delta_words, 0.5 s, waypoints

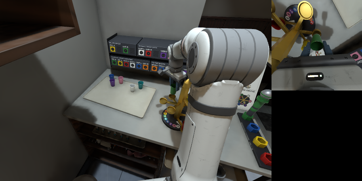R 229 437 573, 19 98 9, -46 0 89, 42. Base. Head -6 39. Camera 621, 0 63 77, 100 0 0

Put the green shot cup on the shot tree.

R right 1 down 9 away 1 tipaway 0 close 3 B500500500
